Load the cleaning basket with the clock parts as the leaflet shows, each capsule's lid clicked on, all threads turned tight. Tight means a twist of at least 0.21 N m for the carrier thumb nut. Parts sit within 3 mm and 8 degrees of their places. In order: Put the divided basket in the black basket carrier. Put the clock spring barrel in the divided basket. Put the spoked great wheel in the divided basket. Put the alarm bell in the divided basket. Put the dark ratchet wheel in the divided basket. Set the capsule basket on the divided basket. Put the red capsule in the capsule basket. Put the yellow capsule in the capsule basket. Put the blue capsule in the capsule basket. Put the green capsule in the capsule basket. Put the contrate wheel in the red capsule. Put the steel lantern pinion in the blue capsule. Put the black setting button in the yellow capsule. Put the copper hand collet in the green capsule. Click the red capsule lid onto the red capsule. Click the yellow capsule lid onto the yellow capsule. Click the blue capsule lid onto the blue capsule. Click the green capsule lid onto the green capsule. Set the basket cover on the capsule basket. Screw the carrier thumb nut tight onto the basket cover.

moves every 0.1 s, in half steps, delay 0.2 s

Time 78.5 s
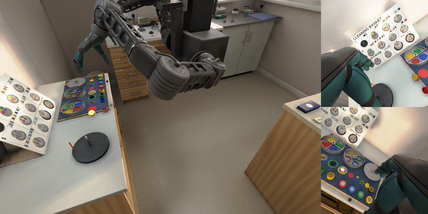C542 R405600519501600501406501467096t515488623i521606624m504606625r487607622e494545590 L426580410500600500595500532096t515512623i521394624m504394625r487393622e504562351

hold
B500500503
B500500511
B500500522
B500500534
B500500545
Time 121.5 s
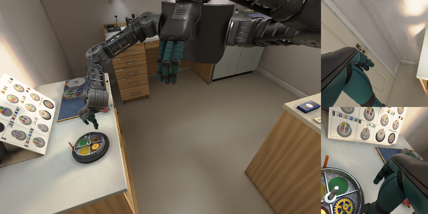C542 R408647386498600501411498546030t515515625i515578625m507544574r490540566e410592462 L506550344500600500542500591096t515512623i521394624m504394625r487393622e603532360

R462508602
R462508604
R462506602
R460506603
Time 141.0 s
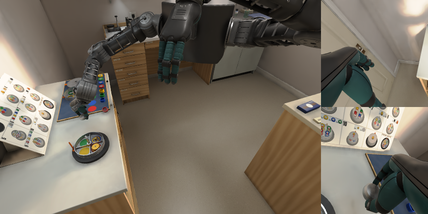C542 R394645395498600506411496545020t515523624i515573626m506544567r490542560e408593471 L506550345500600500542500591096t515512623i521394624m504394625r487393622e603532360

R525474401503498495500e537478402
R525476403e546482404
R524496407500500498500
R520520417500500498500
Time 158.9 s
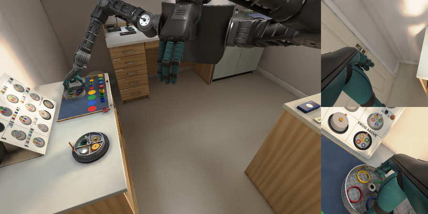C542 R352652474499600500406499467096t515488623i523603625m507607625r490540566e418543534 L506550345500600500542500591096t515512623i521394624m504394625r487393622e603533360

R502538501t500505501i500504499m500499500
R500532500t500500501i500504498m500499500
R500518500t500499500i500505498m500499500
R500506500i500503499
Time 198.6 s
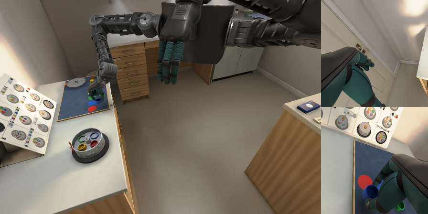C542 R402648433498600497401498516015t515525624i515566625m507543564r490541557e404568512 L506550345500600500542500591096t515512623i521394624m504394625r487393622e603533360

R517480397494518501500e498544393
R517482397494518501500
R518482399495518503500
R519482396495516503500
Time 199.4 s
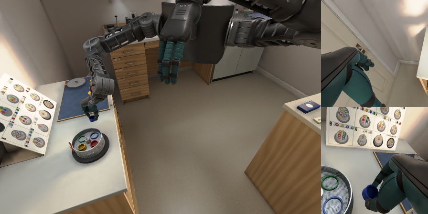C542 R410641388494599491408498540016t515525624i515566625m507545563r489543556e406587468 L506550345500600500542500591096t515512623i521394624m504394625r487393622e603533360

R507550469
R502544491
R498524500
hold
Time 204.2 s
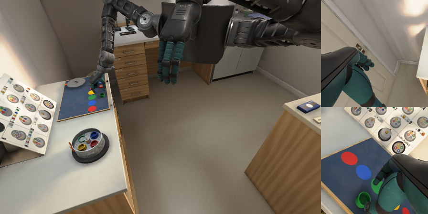C542 R393655467499600500417499444025t515519624i515575626m506543574r490540566e425539541 L506550345500600500542500591096t515512623i521394624m504394625r487393622e603533360

hold
hold
R506512492
R511526487
R510530489
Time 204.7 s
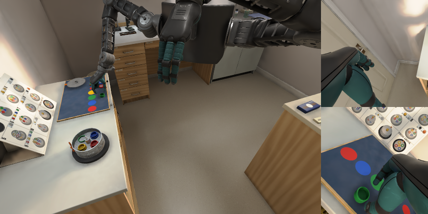C542 R392656469499600500417499444025t515519624i515575626m506543574r490540566e425540542 L506550345500600500542500591096t515512623i521394624m504394625r487393622e603533360

R503524495
R500514500
hold
hold
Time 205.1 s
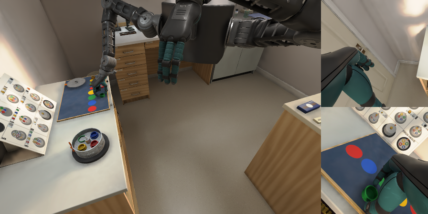C542 R394662467499600500417499444025t515519624i515575626m506543574r490540566e422544540 L506550345500600500542500591096t515512623i521394624m504394625r487393622e603533360

hold
Rt500505500i500494500
hold
Ri500494500
Rt500504500i500494500
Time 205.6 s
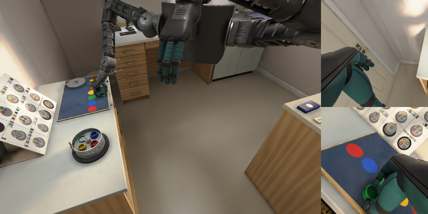C542 R394662467499600500417499444021t515521624i515571626m506543574r490540566e422545540 L506550345500600500542500591096t515512623i521394624m504394625r487393622e603533360

Ri500494500
Rt500499500i500498499
Rt501504499i501494498m500500499r500500499
Rt501510498i501490497m500500497r500500497
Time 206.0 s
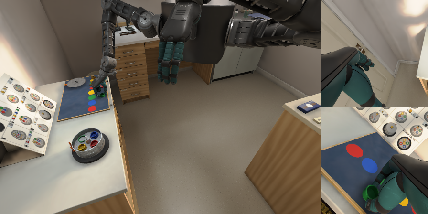C542 R394662467499600500417499444016t515524624i515567626m507543574r490540566e422545540 L506550345500600500542500591096t515512623i521394624m504394625r487393622e603533360

Rt501514497i502488497
Rm500500497r500500497
R500488498i502488497m500500497r500500497
R500468498m500500497
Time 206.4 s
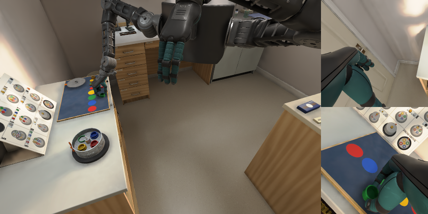C542 R394662467499600500417499444015t515524624i516565625m507544571r490540563e422545540 L506550345500600500542500591096t515512623i521394624m504394625r487393622e603533360

R501450479500498500500m500500497r500500497
R502444450500494498500
R502452419498492499500t501513497m500500497r500501497
R504468400497488497500
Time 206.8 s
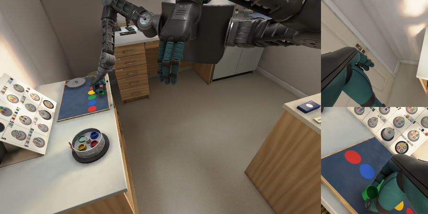C542 R394655464499600500418499443015t515524624i516565625m507544568r490541560e423541541 L506550345500600500542500591096t515512623i521394624m504394625r487393622e603533360

R506480393497484497500m500500497r500501498
R503484390497482497500
R503484390497482497500
R503482390495480497500m500501499r500501499
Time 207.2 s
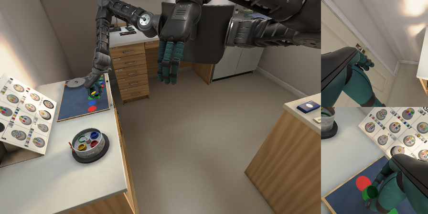C542 R395648443501600498424500435015t515524624i516565625m507544564r490542557e417544534 L506550345500600500542500591096t515512623i521394624m504394625r487393622e603533360

R504482392495480497500
R504484392497480497500
R503484390497480497500
R505484389495480497500
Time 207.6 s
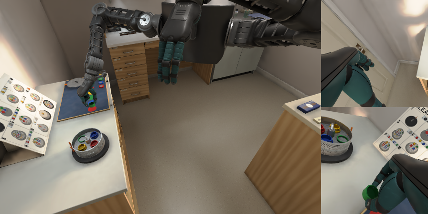C542 R396645420504600496434500425015t515524624i516565625m507545563r490543556e409554524 L506550345500600500542500591096t515512623i521394624m504394625r487393622e603533360

R504484392495482497500
R504484392497482497500
R503482390497484497500e487552415
R503486390496484499500
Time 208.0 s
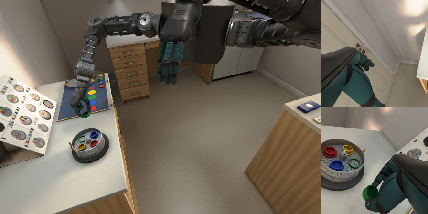C542 R397642397508600495445500416015t515524624i516565625m507545563r490543556e403569510 L506550345500600500542500591096t515512623i521394624m504394625r487393622e603533360

R502502402496488499500
R503532423498492499500
R502546450
R500548477
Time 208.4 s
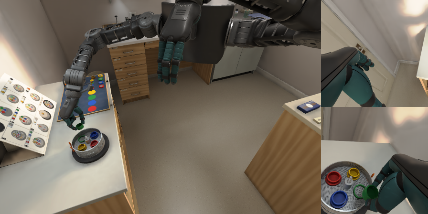C542 R398641375510599494454500411015t515524624i516565625m507545563r490543556e402579492 L506550344500600500542500591096t515512623i521394624m504394625r487393622e603532360

R499536496
R500520502
hold
hold
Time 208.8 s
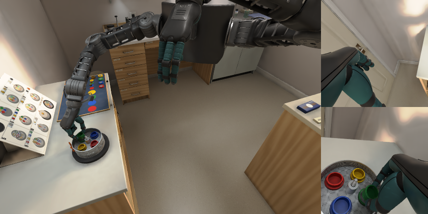C542 R399650370511599494455499411015t515524624i516565625m507545563r490543556e403585485 L506550345500600500542500591096t515512623i521394624m504394625r487393622e603532360

hold
R502504500
R501508498
R501510498
R500506500
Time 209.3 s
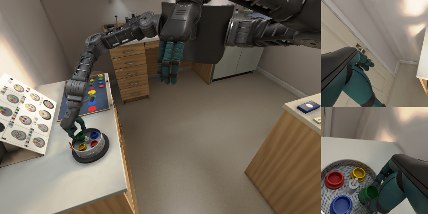C542 R399650370510599494455499411015t515524624i516565625m507545563r490543556e403585485 L506550345500600500542500591096t515512623i521394624m504394625r487393622e603533360

R498506500
R498506500500500502500
R502506500504500507500t502513497
R504504499507500513500
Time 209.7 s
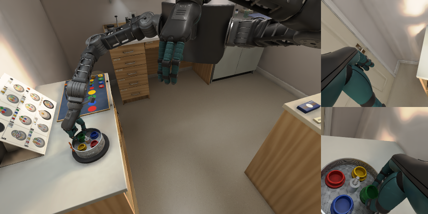C542 R399652370510599494455499411015t515524624i516565625m507545563r490543556e404586484 L506550345500600500542500591096t515512623i521394624m504394625r487393622e603533360

hold
R502500500501500504500
R500500500500500502500
hold
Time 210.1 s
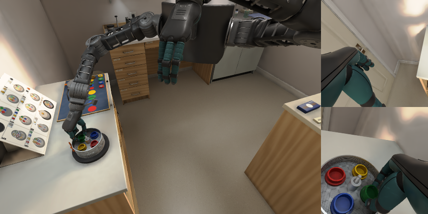C542 R399653370504600497455499411015t516525624i516565625m507545563r490543556e404587483 L506550344500600500542500591096t515512623i521394624m504394625r487393622e603533360

Rt501509498i501491498
R500502500t500503499i500497499
R500504500t500499500i500501500
Rt500497500i500503500
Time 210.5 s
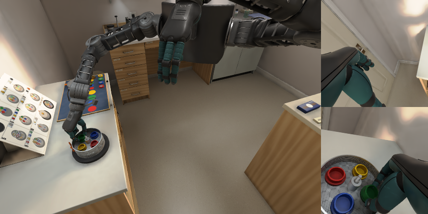C542 R399653370503600497455499411015t516525624i516566625m507545563r490543556e404587483 L506550345500600500542500591096t515512623i521394624m504394625r487393622e603533360

R500498500t500496500i500504500
R500484502
R499464504t500499500i500504500m500500502r500499502
R495448514t500501500m500499506r500499505
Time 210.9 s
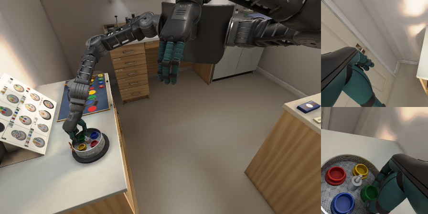C542 R399653370504600497455499411020t516521624i515569626m507545563r490543556e404587483 L506550345500600500542500591096t515512623i521394624m504394625r487393622e603533360

R494442524m500500506r500499505
R490454535m500500506r500499506
R490472535m499500505r500499505
R494488524m499499504r500499504
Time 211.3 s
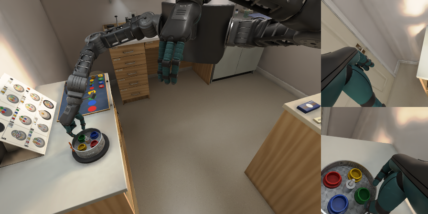C542 R398644372503600497455499411022t516521624i515573626m507544568r490542560e403583486 L506550344500600500542500591096t515512623i521394624m504394625r487393622e603533360

Rm500500502
Rm500500501
Rm500500501
hold
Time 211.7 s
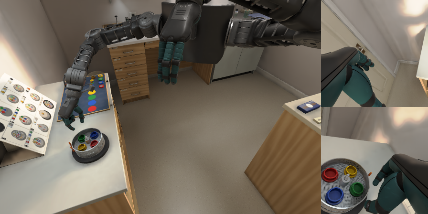C542 R397640378503600497455499411022t516521624i515573626m506543573r490540565e402580492 L506550345500600500542500591096t515512623i521394624m504394625r487393622e603533360

Rt499496501i499505501
Rt499486502i499515501
Rt500476501i500522500
Rt500475498i500526497
Rt500480497
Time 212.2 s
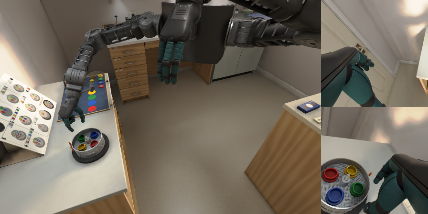C542 R397640377503600497455499411036t515512626i515584627m506543574r490540566e402580491 L506550345500600500542500591096t515512623i521394624m504394625r487393622e603533360

hold
hold
hold
R492504527500502500500t500505502i500495502
R485508553t500512502i500489502
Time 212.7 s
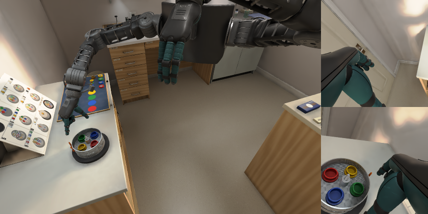C542 R397640377503600497455499411072t515488623i515605624m506543574r490540566e402580491 L506550345500600500542500591096t515512623i521394624m504394625r487393622e603533360

R475512582500504500500i500489501
R473514598500504500500t500511500i500488496
R469516607502506501500i500490491
R468516609502506501500i501487483
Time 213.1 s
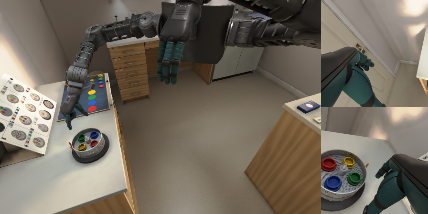C542 R394641387503600497453499412058t515496625i515595626m506543574r490540566e402575500 L506550345500600500542500591096t515512623i521394624m504394625r487393622e603533360

R469514607500506500500t500501497i501489487
R469514609500506500500t501506492i502490492
R469516609502506501500t501512484i501490498
R468516609502508501500t501510484i501494499e532446552
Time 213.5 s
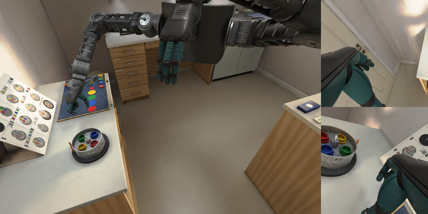C542 R387644410502600497450499414041t515504624i516578610m506543574r490540566e405562517 L506550345500600500542500591096t515512623i521394624m504394625r487393622e603533360

R469516607500508500500t500509490i500495500
R469516609500506500500t500509496i500497500
R468516609502506501500t500507499i500499500
R468516609502506501500t500501499i500497499m500500499r500500499
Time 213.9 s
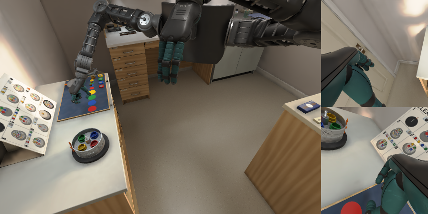C542 R380648433501600498445499416024t516517607i517569608m506543574r490540566e412550528 L506550345500600500542500591096t515512623i521394624m504394625r487393622e603533360

R469516609500506502500t501500500i500499500m500500501r500500501
R469516609500508502500t501503500m500500501r500500501
R468516609502508501500
R469516607502506500500t500501500
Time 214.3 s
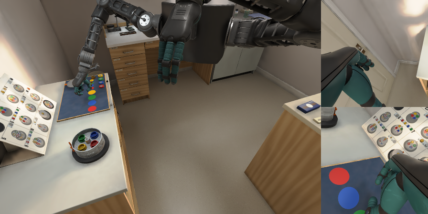C542 R374651456500600498442499419017t517522606i517566607m506543574r490540565e418540534 L506550345500600500542500591096t515512623i521394624m504394625r487393622e603533360

R469516607500506500500t500502499i501497499m500500499r500500499
R469516607500506502500t500502500i500501500r500500499
R470516604i500501500r499500500
R472516596502504501500r500500501
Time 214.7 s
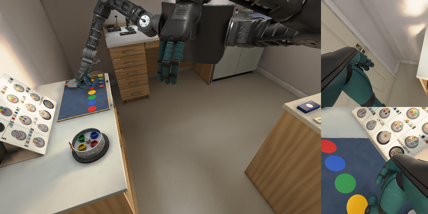C542 R367654479500600499438499422014t517526606i518566608m506543574r490540566e421535535 L506550344500600500542500591096t515512623i521394624m504394625r487393622e603533360

R477520572m500500501
R485524549
R494518524500502500500
hold
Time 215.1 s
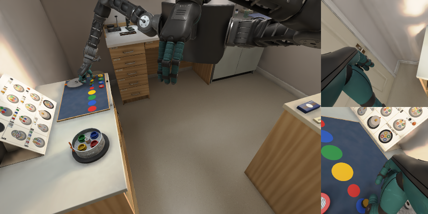C542 R361658499499600500435499424012t517528606i518567608m506543574r490540566e421535535 L506550345500600500542500591096t515512623i521394624m504394625r487393622e603533360

hold
hold
R507516496
R513530495
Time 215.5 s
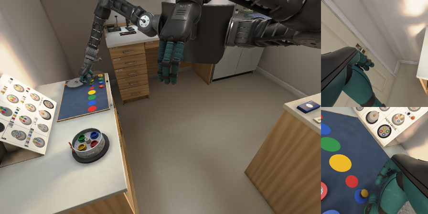C542 R360660502499600500435499424012t517528606i518567608m506543575r490540566e420537535 L506550345500600500542500591096t515512623i521394624m504394625r487393622e603533360

R511534495
R503528497
R500516500
hold
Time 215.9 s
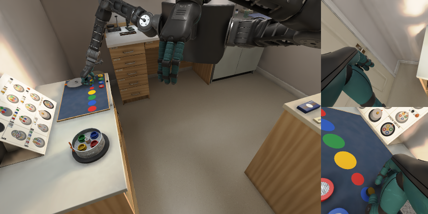C542 R362665501499600500435499424012t517528606i518567608m506543575r490540566e420541536 L506550345500600500542500591096t515512623i521394624m504394625r487393622e603533360

hold
hold
Rt500505500i500495500
hold
Ri500495500
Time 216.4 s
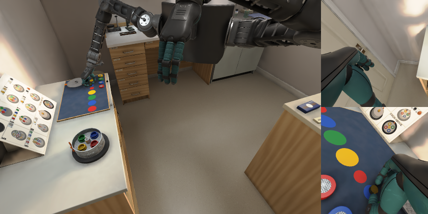C542 R362667501499600500435499424012t517528606i518567608m506543575r490540566e420542537 L506550345500600500542500591096t515512623i521394624m504394625r487393622e603533360

Ri500495500
Ri500495500
Rt500497500i500499500
Rt500500499i500499498m500500498r500500498
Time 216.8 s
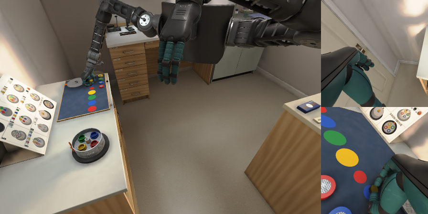C542 R362667501499600500435499424005t517532606i518561608m506543575r490540566e420542537 L506550345500600500542500591096t515512623i521394624m504394625r487393622e603533360

Rm500500497r500500497
R500496500t501503499i501497499m500500497r500500497
R501478498m500500497r500500497
R504458491m500500497
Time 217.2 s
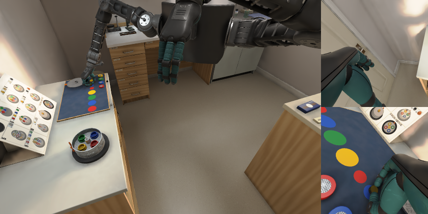C542 R362667501499600500435499424005t517531606i518560607m506543572r490540564e420542537 L506550345500600500542500591096t515512623i521394624m504394625r487393622e603533360

R512446466500498500500i500497499r500501498
R523448436500496500500m500501498
R533464411500494500500
R539480400500492498500t499501499
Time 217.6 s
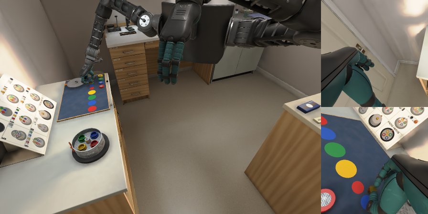C542 R364658497499600500435499424004t518532606i518559608m506543569r490541561e422536537 L506550345500600500542500591096t515512623i521394624m504394625r487393622e603532360

R542488395500492498500
R542490395500490500500
R541490393500490500500
R541490393500490500500
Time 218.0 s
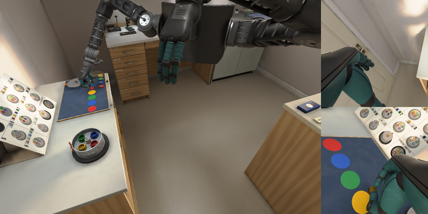C542 R372654475499600500440499420004t518532606i518559608m506544568r490541561e424536539 L506550345500600500542500591096t515512623i521394624m504394625r487393622e603532360

R539488393498490500500
R540490395498490500500
R540490395500490498500
R541488393500488498500
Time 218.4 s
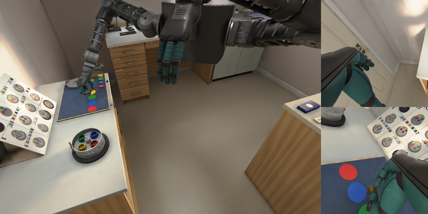C542 R381651453499600499446499416004t518532606i518559608m506544568r490541561e421545539 L506550345500600500542500591096t515512623i521394624m504394625r487393622e603532360

R542490395500488500500
R542490395500488502500
R541488393500490500500
R539488393500490500500
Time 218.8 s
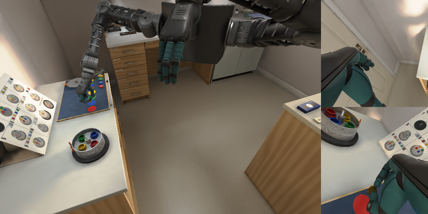C542 R390649431499600500453499412004t518532606i518559608m506544568r490541561e413553531 L506550345500600500542500591096t515512623i521394624m504394625r487393622e603532360

R540490395500490500500
R540490395498490500500
R539488393498490500500
R540488395500490500500
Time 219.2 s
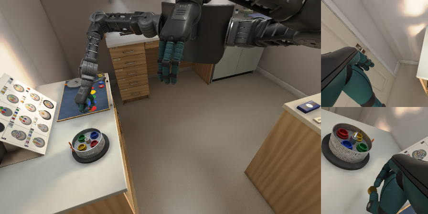C542 R398647408499600500460500408004t518532606i518559608m506544568r490541561e406563517 L506550345500600500542500591096t515512623i521394624m504394625r487393622e603532360

R542488395500490500500e485536407
R542488395500490500500
R539490393498490500500
R538494398498492500500
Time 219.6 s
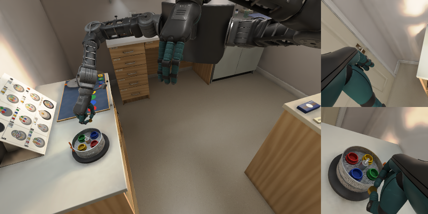C542 R407645386499600500467499406004t518532606i518559608m506544568r490541561e401573499 L506550345500600500542500591096t515512623i521394624m504394625r487393622e603532360

R535508409500494500500
R529524425500496500500
R517538454
R506542482
